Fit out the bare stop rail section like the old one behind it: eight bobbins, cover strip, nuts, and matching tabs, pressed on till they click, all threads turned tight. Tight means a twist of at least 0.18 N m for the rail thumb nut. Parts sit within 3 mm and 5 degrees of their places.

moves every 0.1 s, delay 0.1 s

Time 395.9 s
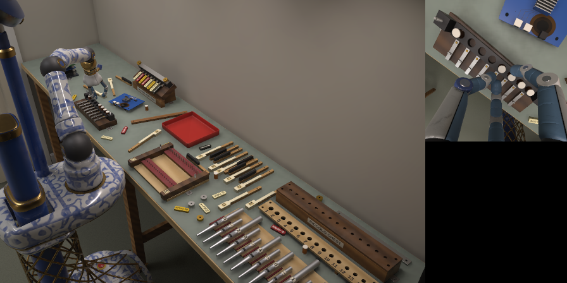C534 R347754737496598521571518432018t500492647i529517647m493505647e337674645

R501493499
hold
R500499500
hold
hold
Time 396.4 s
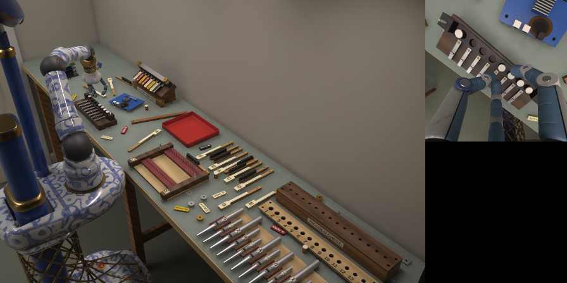C534 R347751737496598521571518432018t500492647i529517647m493505647e337674645

B500494500
B500483500
B500471500
B500461500
B501452501
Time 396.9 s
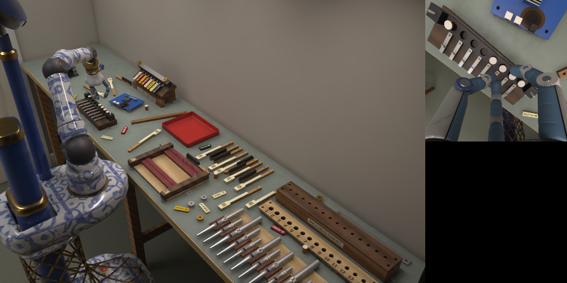C534 R352751730496598521571517432018t500492647i529517647m493505647e341674639

B501447501
B500443501
B500441500
B500441500
B501445500
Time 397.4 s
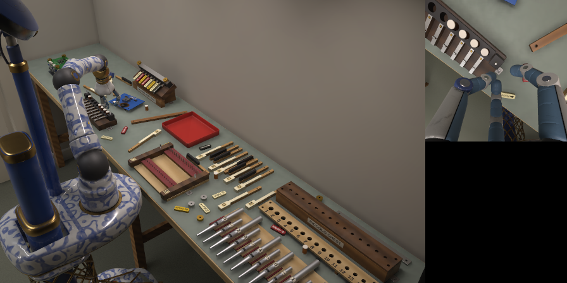C534 R370751705496598521571518432018t500492647i529517647m493505647e358674616

B501452501
B500459501
B500470500
B500481500
B500492500
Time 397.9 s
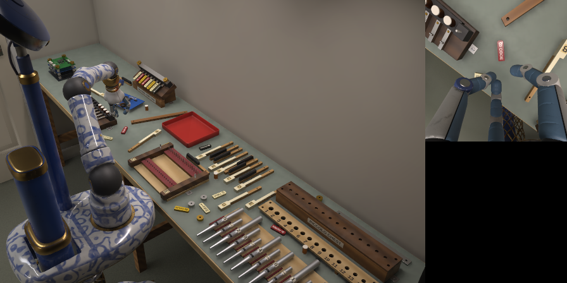C534 R384751687496598521571518432018t500492647i529517647m493505647e373674596

hold
hold
hold
hold
R508500491500501500500
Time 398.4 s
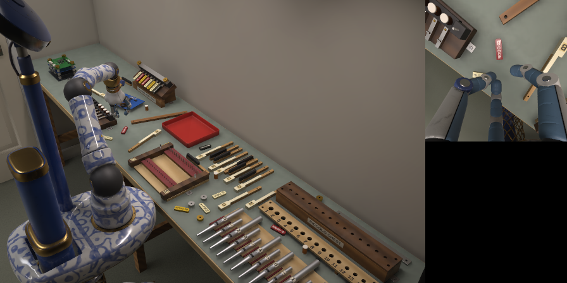C534 R384751687496598521571518432018t500492647i529517647m493505647e374674594

R518501482500503500500
R528500472500505500500
R534501466500505499500
R538501461499506499500
R539501460499506499500
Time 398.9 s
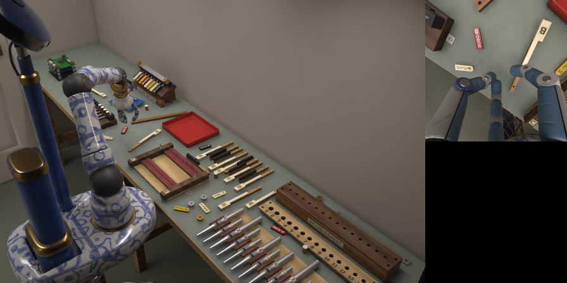C534 R397752673498598522566518427018t500492647i529517647m493505647e377665586

R539501461499506499500
R539501461499506499500
R539501461499507499500e513485479
R539501461499507499500e513487480
R539502461499506499500e515488480
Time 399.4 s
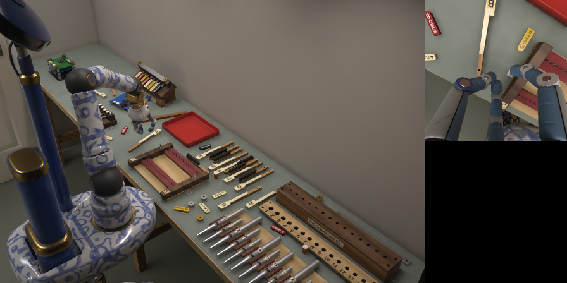C534 R418753651501598522557517419018t500492647i529517647m493505647e386655574

R540502461500506499500
R540501461500506499500
R539501461499507499500
R539501461499507498500
R539501461499506498500
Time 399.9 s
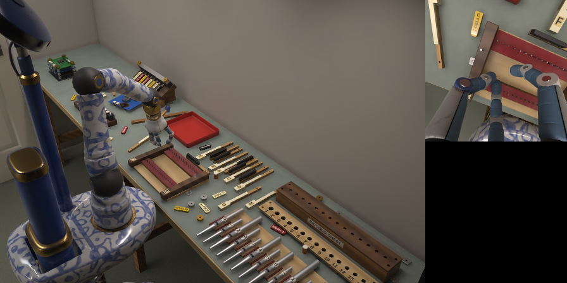C534 R439754629505598521547517413018t500492647i529517647m493505647e396648562

R540501461500506499500
R539502462500507499500
R540502461500507499500
R540502461499506499500
R540501462499506499500
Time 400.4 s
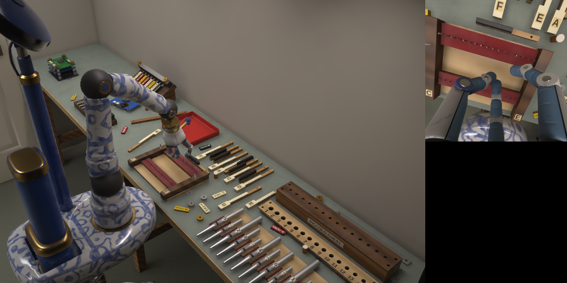C534 R461755607508597522536517408018t500492647i529517647m493505647e405646551

R539502462500506499500
R539502461500507499500e506502511
R539502461500507499500e509504517
R539502462500506499500
R539502462500506499500
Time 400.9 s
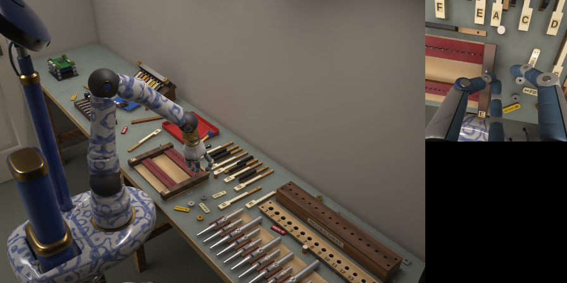C534 R482756585512597521525518405018t500492647i529517647m493505647e410647555

R539502461500506499500
R539502461500507499500
R539502461500507499500
R539502461501506499500
R538502461501506498500
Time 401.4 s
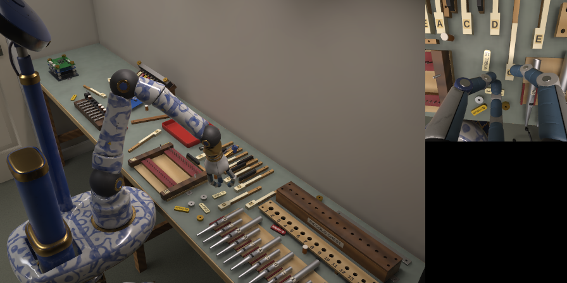C534 R503757563515597520514518403018t500492647i529517647m493505647e425652563

R539502461501507498500
R539502461501507499500e538519502
R539503460501506499500
R538503461500506499500
R538501461501507499500
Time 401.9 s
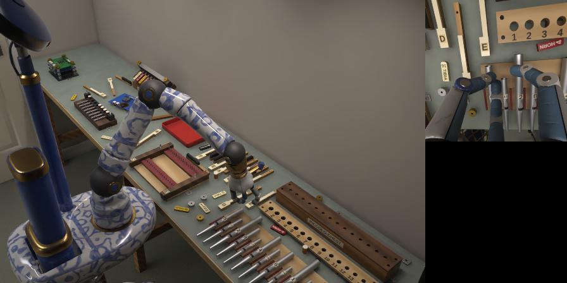C534 R524759541519596521503520402018t500492647i529517647m493505647e446661563

R539501461501507498500
R538502462501506498500
R538502463501506498500
R538502462501506498500
R537502463501506498500e529530474
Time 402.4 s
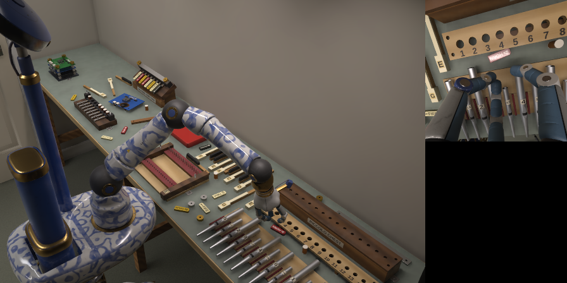C534 R545760520522595520492522403018t500492647i529517647m493505647e465674553

R535503465501506498500
R533504468501506498500
R530506470501506499500
R522510479501504499500
R513512489
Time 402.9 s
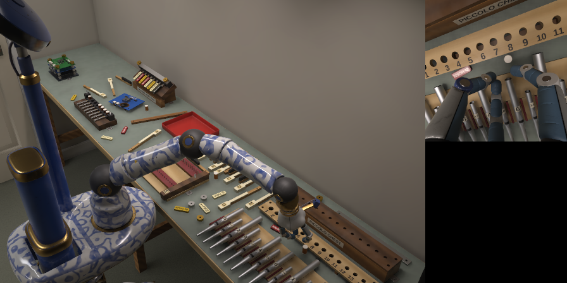C534 R562763501524595520482524405018t500492647i529517647m493505647e479692536

R506507496500501498500
R502502499
hold
hold
hold
hold
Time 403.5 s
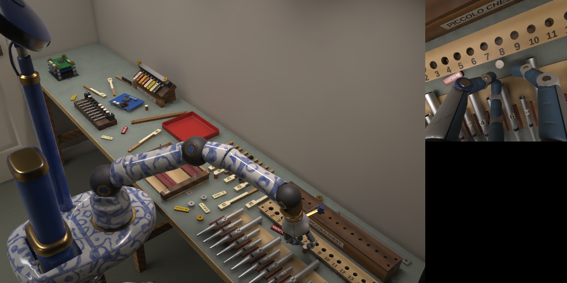C534 R565765499526594520482525405018t500492647i529517647m493505647e481696532

R503509504
R505517507
R506518507
R504516506
R503512504
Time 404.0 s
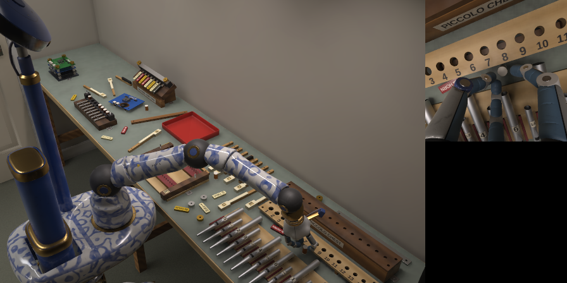C534 R567772502526595520482525405018t500492647i529517647m493505647e482699532

R502509502
R501504501
hold
hold
hold
R501500499
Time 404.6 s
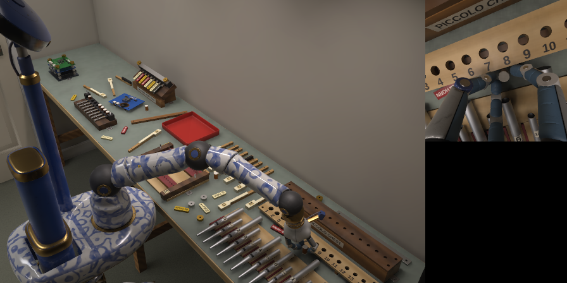C534 R568775503526594519482525405018t500492647i529517647m493505647e483701533

R502500499
hold
Rt500500499
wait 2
Ri495497500
Ri497498501
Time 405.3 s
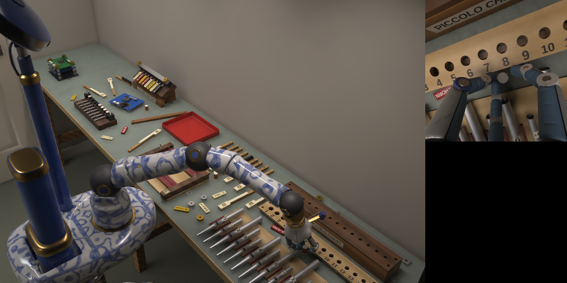C534 R568775503526594519482525405018t500492646i529517647m493505647e483702532

Ri497498501
Ri497498501
Ri497498501
Ri496498500
Ri495497500
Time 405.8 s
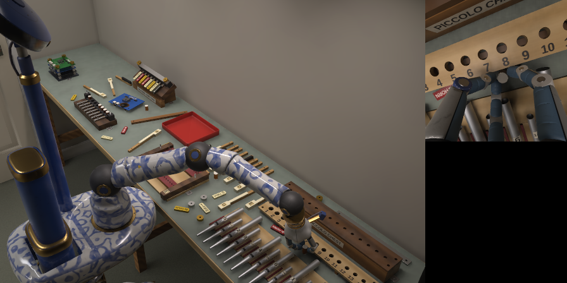C534 R568775503526594519482525405014t500492646i524514648m493505647e483702532

Ri495497499
Ri495497499m501499499
Rt500501500i495497499
Rm502499498
Rt500502500m503499498
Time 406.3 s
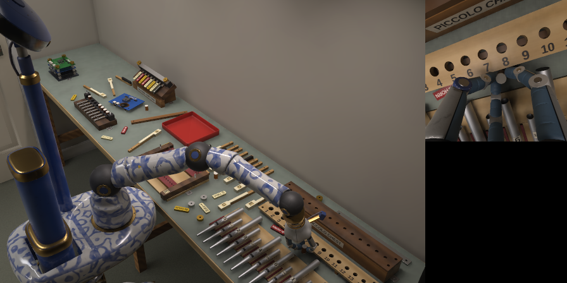C534 R568775503526594519482525405012t500491647i521512648m492504647e483702532

Rt500503500m504499498
Rm505499499
R501500499
hold
hold
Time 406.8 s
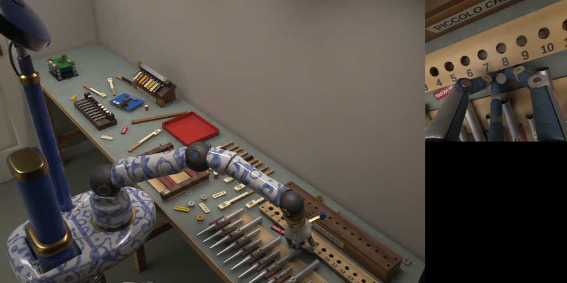C534 R568775502526594519482525405011t500492648i521512649m493504647e483702532

hold
R500500500t500500498i493496498m500499499
Rt500498499
Rt500497499
Rt500499498m502500498
Rt500500499m504501498
Rt500503499m505502498
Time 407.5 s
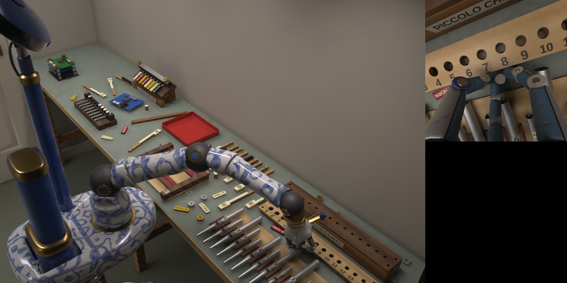C534 R568775502526594519482525405012t500490646i520511648m491503647e483702532

hold
hold
hold
R499489500
R498479502
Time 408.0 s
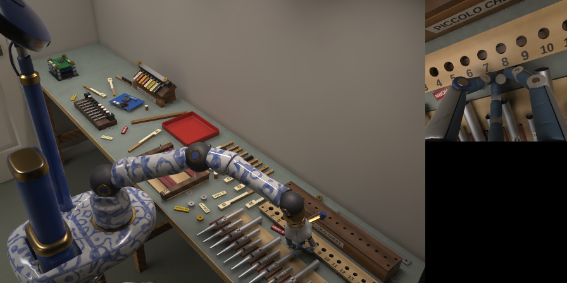C534 R568775502526594520482525405011t500491646i520511649m492505646e483702532

R493473507500499500500
R488472512499497500500
R481474519499495500500e488473524
R474480524499494500500
R470486528499493500500
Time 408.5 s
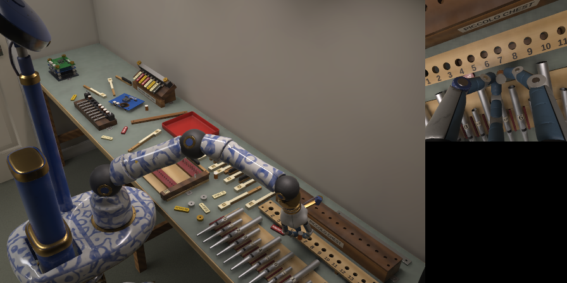C534 R563762508526594520486524404011t500491646i520511649m492505646e478691538

R468490530498492501500
R465493533498491501500
R463496535499491500500
R463497535499491500500e470475524
R463498535498491501500
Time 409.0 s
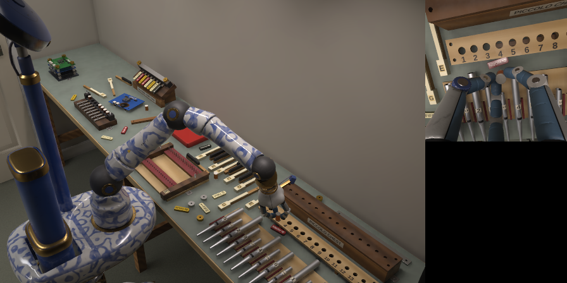C534 R545757525525595521500522402011t500491646i520511649m492505646e464673553

R464499535498491501500
R466499531499491500500
R474499524500493500500
R482499517500495501500
R492500509
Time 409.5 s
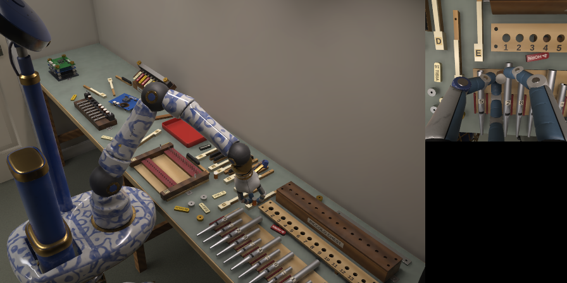C534 R527756542522595523516519403011t500491646i520511649m492505646e448661561

R498500503
hold
hold
B500502500
B500507500
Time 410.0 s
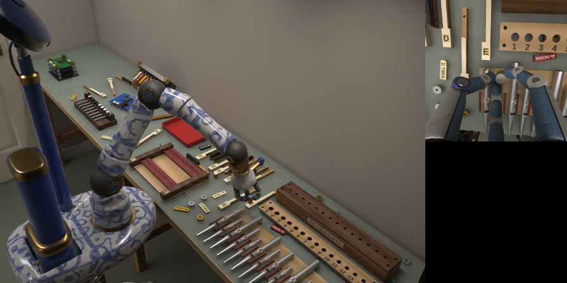C534 R525756545521595523517520403011t500491646i520511649m492505646e446661561

B500514500
R499499501 B500521500
B500529500
B500535500
B500540500
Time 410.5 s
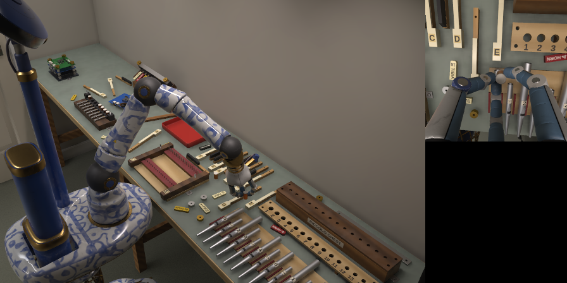C534 R520756552521595523517520404011t500491646i520511649m492505646e441661569

B499545501
B499548501
B500552500
B500554500
B500556500
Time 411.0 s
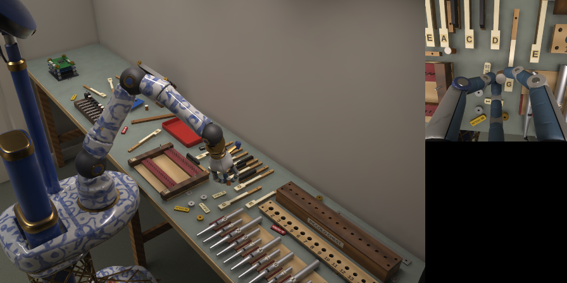C534 R505756572521595523518520404011t500491646i520511649m492505646e425661589

B500555500
B500553500
B500551501
B499549501
B499545500
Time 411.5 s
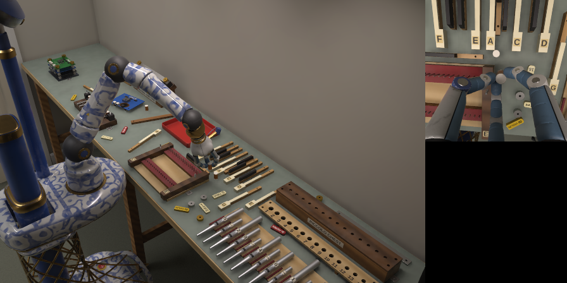C534 R487756597521595523518520404011t500491646i520511649m492505646e407661613

B500540500
B500535500
B500528500
B500521500
B500514500
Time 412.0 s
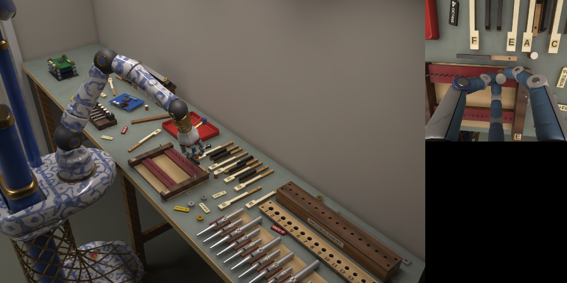C534 R474756614521595523518519404011t500491646i520511649m492505646e395661630

B500507500
hold
hold
hold
hold
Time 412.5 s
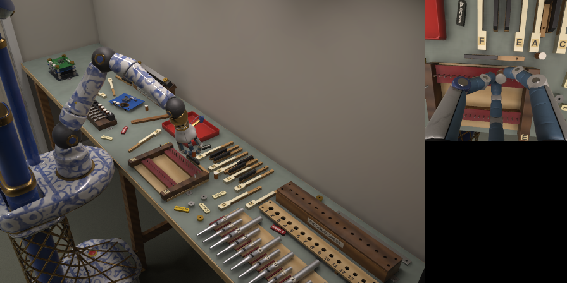C534 R472756616521595523518520404011t500491646i520511649m492505646e393661633

R492496507500498500500
R483493516500496500500
R472494526499493499500
R465496533498491499500
R461497537499491499500
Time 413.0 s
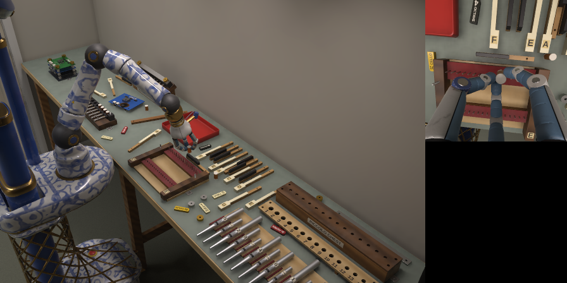C534 R465754623520595524524519405011t500491646i520511649m492505646e385656633

R460498538499490500500
R460499537499490500500
R461500537499490499500
R460499538500490499500
R460499538500490500500
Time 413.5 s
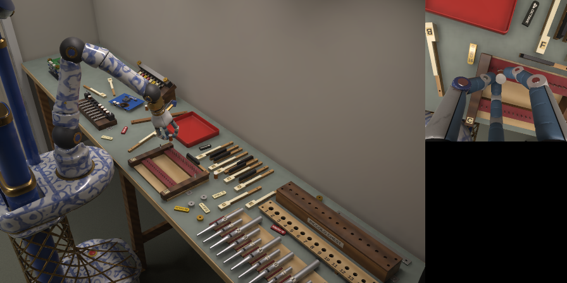C534 R443754644518595525541516410011t500491646i520511649m492505646e365648626

R460499538500490500500
R461499537500490499500
R460500538500490499500
R460500538500490499500
R460499538500490499500
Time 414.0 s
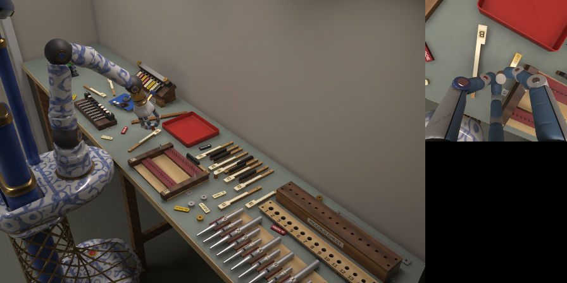C534 R422754665515595527557514419011t500491646i520511649m492505646e357645615

R460499537500491500500
R460499537500491500500
R460500538500490499500
R460500537500490499500
R460500537500490499500
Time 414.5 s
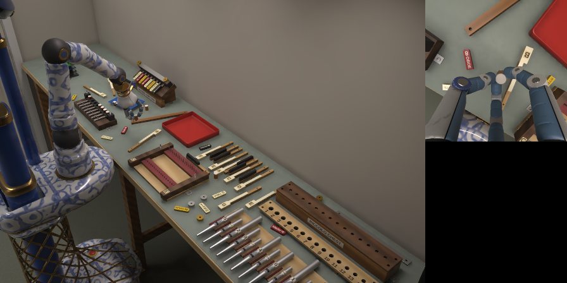C534 R400754687512595528572511431011t500491646i520511649m492505646e355645617

R460499538501490499500
R460500537501490499500e486504521
R460500537501490499500
R460499538501490499500
R461499538500490499500
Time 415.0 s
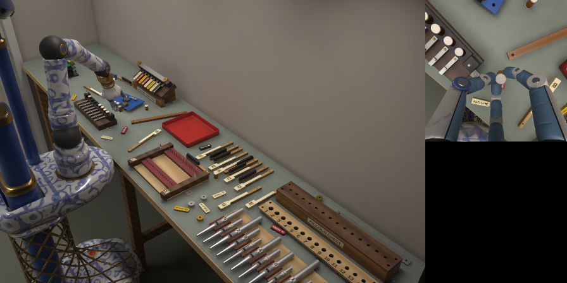C534 R378754708509595530584509446011t500491646i520511649m492505646e348647628

R461500537500490499500
R462501536501491499500
R464502534501491499500
R466504533501491499500
R468506530501492499500
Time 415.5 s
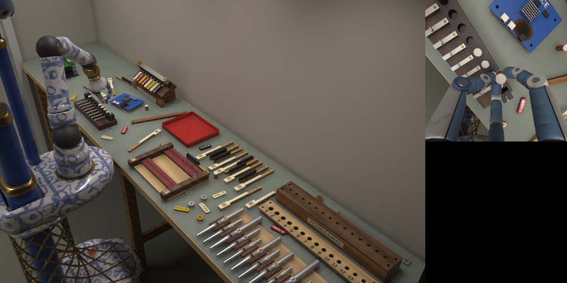C534 R357754729507595531592506461011t500491646i520511649m492505646e339652641

R473509526501494500500
R478512522501495500500
R487516513501496500500
R495517505
R499511500
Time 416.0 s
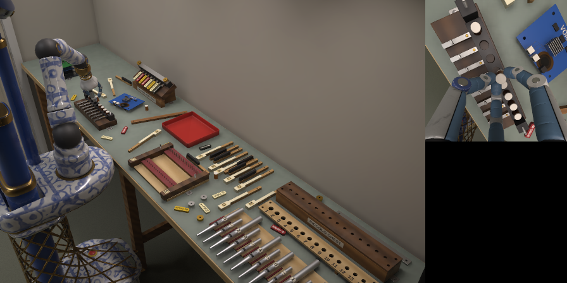C534 R343760742505595532596505472011t500491646i520511649m492505646e334659653

hold
hold
hold
hold
R501500500501500500500
